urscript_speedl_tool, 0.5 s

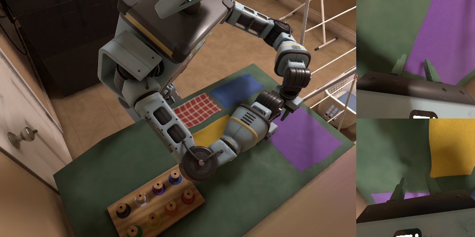R 297 790 470, 3 100 -2, -64 3 76, 48. L 424 791 590, 2 100 -3, 64 -4 -76, 46. Base. Camera 1645, 0 81 58, 100 0 0

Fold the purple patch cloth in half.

speedl(in_tool([-0.096, -0.111, 0.018, -0.06, 0.02, 0.25]), a=5) # right
rq_move(134) # right
speedl(in_tool([0.084, 0.163, 0.012, 0.07, -0.01, 0.28]), a=5) # left
rq_move(125) # left
set_base([0.000, 0.000, 0.000])
